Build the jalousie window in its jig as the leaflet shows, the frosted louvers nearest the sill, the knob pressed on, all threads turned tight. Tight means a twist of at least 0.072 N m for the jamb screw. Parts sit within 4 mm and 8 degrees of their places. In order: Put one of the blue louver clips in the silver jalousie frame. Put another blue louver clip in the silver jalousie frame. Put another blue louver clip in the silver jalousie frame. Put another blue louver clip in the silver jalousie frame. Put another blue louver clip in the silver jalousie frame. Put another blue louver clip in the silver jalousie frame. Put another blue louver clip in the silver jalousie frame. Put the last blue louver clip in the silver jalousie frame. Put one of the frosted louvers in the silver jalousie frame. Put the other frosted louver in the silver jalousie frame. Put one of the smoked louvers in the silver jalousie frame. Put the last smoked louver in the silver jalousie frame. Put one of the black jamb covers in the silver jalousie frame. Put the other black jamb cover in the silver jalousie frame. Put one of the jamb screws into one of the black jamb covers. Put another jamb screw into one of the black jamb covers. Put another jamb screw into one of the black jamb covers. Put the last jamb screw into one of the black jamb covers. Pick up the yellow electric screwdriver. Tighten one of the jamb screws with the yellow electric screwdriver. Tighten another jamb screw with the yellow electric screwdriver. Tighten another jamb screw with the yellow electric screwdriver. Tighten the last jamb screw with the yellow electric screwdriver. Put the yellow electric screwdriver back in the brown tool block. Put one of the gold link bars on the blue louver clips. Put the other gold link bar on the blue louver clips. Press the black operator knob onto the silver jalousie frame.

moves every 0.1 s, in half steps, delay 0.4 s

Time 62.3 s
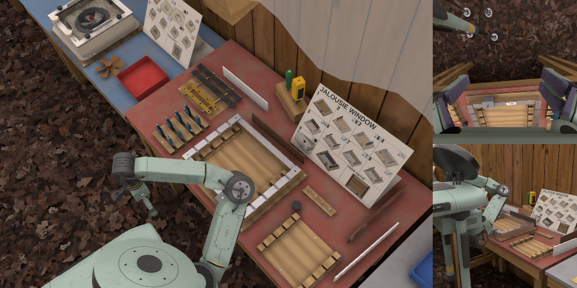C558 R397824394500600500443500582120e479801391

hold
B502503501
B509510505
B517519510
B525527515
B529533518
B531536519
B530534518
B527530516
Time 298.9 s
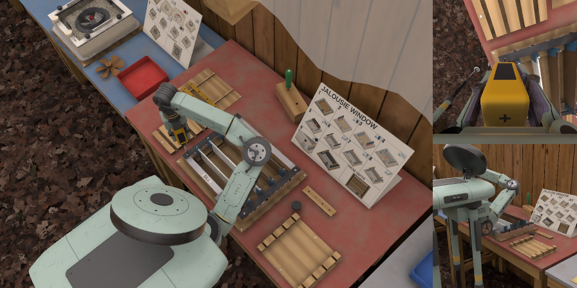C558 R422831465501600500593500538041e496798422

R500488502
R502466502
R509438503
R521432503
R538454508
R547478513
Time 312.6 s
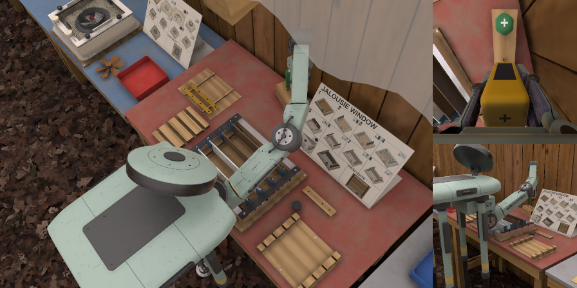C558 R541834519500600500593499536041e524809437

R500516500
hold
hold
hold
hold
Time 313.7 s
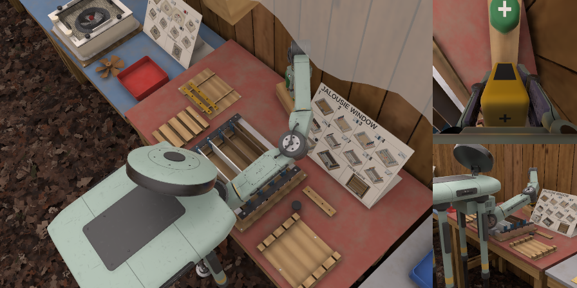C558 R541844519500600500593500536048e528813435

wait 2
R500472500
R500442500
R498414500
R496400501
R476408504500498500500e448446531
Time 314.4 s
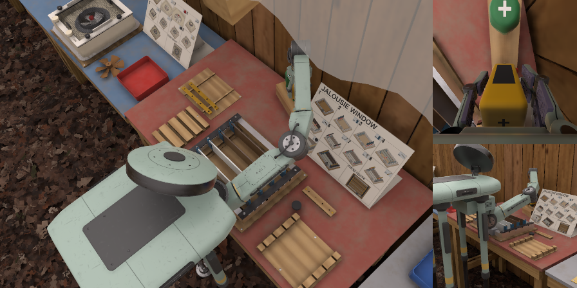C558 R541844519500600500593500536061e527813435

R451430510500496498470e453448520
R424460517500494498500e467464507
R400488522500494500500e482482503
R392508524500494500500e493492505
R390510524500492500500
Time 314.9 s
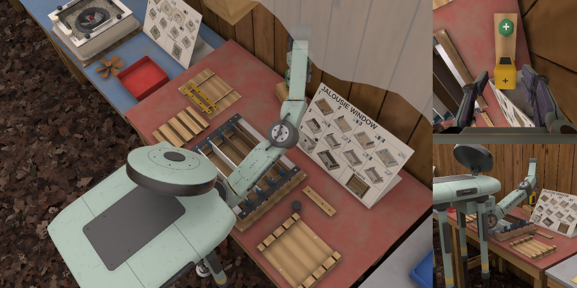C558 R538822519500600501593500537061e516800441

R388510524500492502500
R390510524500494502500
R391510526500494502500
R392510524500494500500
R390510524498494500500
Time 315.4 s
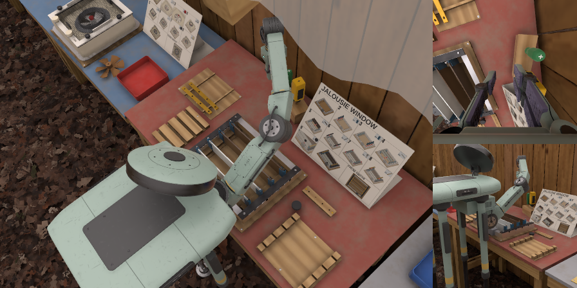C558 R514820525501600501591499542031e513797443

R390510524500494502500
R390510524500492502500
R394510523500492500500
R393510526500494500500
R391512526500494502500
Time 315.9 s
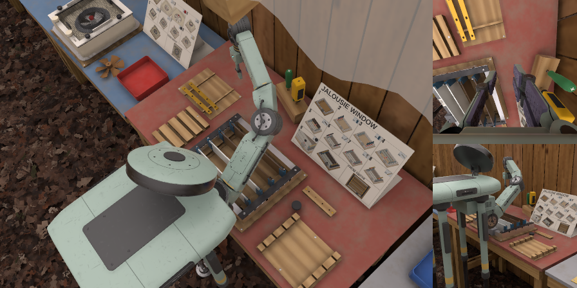C558 R484822531501600500588499547031e505797451

R390514524500492502500
R392518524500492500500
R398536523502492500500
R410554519502492500500
R432576515500492502500
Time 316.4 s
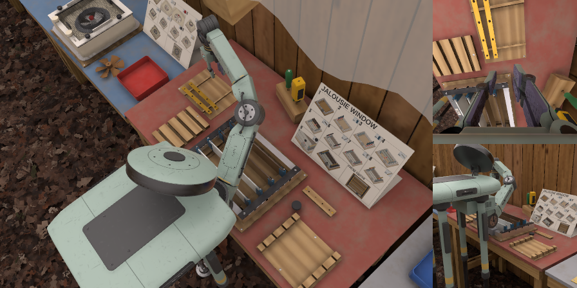C558 R455825538500600500585500552031e490798462

R451594510500492502500
R475606506500492502500
R490608504500494500500
R500602500500494500500
R500592500500494502500
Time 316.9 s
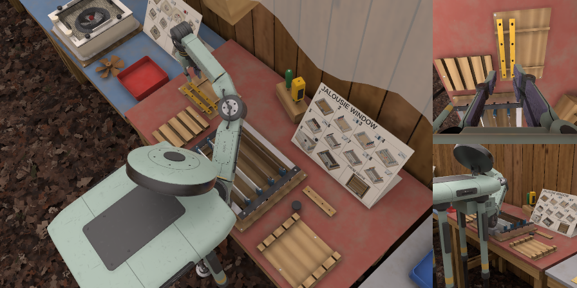C558 R430837543500600500581500559031e476804471

R502568500500496502500
R500544500
R500520500
hold
hold
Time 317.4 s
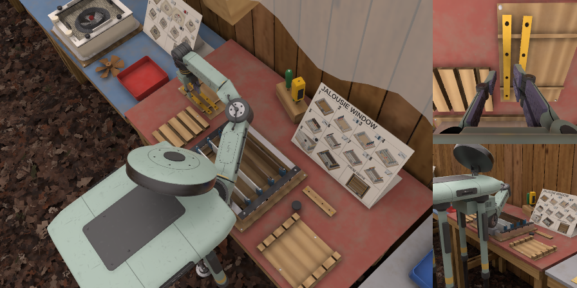C558 R426865544500600499577500564031e482815474

R500500500
R500502500
R502514498
R504528497
R504530499
R502522500
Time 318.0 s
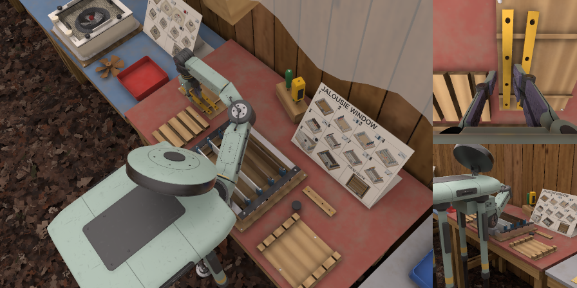C558 R426871544500600500577500564031e484818474

R498512500
hold
hold
R500500500500500500477
hold
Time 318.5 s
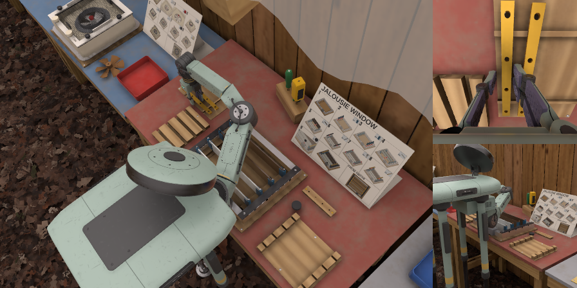C558 R427877543500600500577500564031e485821475

hold
hold
hold
hold
hold
hold
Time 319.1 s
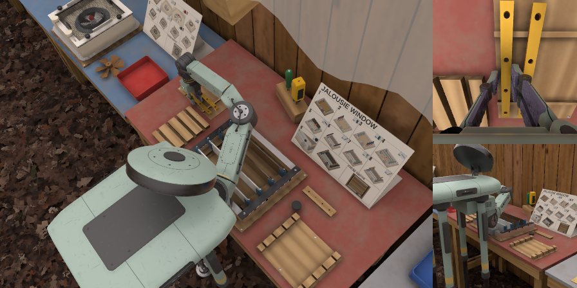C558 R427877544500600500577500564018e485821475

hold
hold
R500480498500504500500
R502460498500510500500
R503446491502522500500
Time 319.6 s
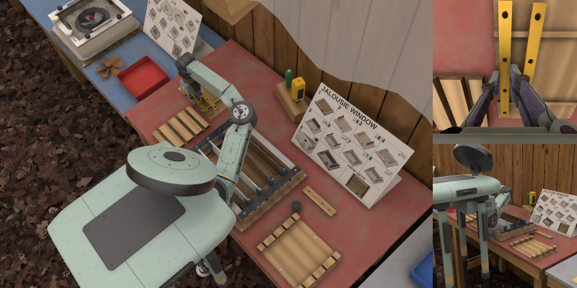C558 R427877544500600500577500564017e485821475

R508444485500532500500
R510450474500536500500
R515454467500536500500
R516460459498536500500
R519468454498536500500e534480474
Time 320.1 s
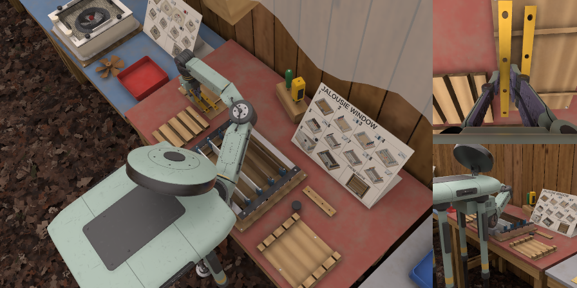C558 R427870543500600500582500557017e485817474

R522472448500536500500e542492475
R525476443498536500500e545490468
R526480437498538500500e545490466
R526484433498536500500e547502468
R526484433498536500500e547500466
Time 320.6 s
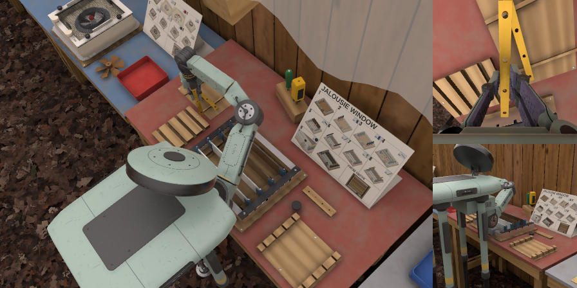C558 R431858533500600500596500527017e492809467

R528484435498536500500e544488458
R528484435498536500500e542490457
R526486433498536500500e541506465
R526486435498536500500e539506463
R526488435498536500500
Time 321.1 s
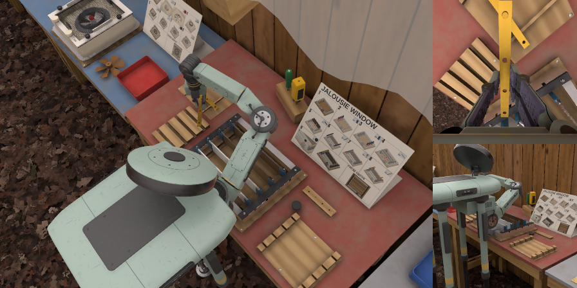C558 R438853516500600501600500493017e505808458

R526490437498536500500
R525494439498536498500
R522500446498536498500e528502463
R519508452498536500500e530522475
R516516463498534502500e525520478
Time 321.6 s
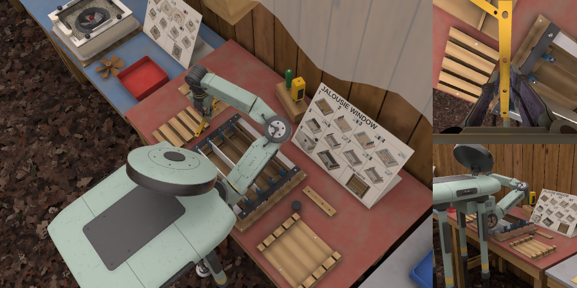C558 R446849497500600501590501457017e518805443

R512522472498530500500e518508477
R506520485500522500500
R503518493500514500500
R502510498
R500504500500502500500
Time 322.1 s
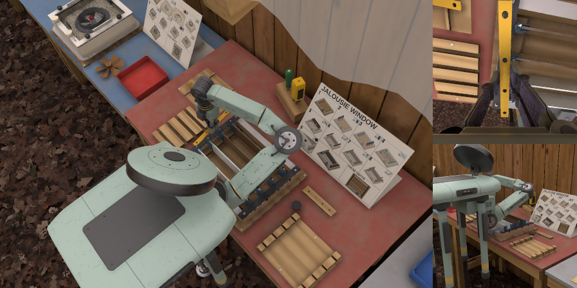C558 R450851485500600500573500432017e524807435

hold
hold
R500500500
R500502498
R500506498500502500500
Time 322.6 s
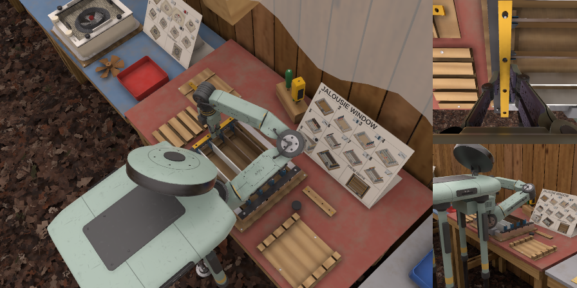C558 R451855483500600500564500424017e526807433

R500508500
R500510500
R500510500
R500510500
R500510500
R500508500
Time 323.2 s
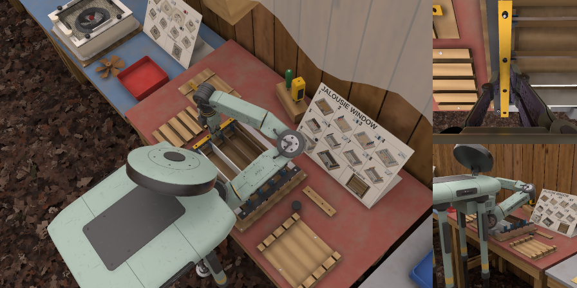C558 R451856483500600500564500423017e526808433

R500504500
hold
hold
R500502500500500500515
hold
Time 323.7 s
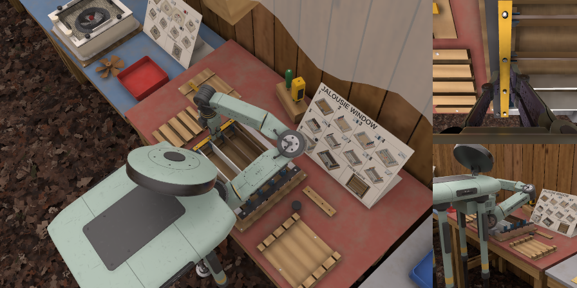C558 R451859483500600500564500423017e526809433

hold
hold
hold
hold
hold
hold
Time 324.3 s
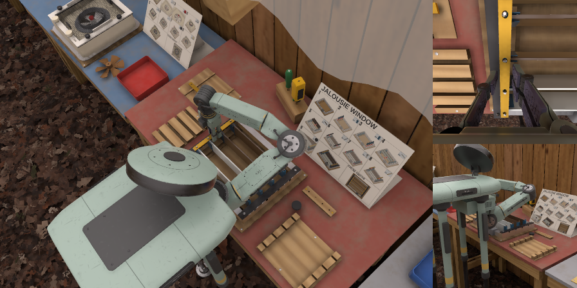C558 R451859483500600500564500423031e526809433

R500480500500494500500
R499464504500488500500
R495462517500478500500
R493468530500470500500
R491478544500464500500
R488488553500464500500
R485496559500464498500
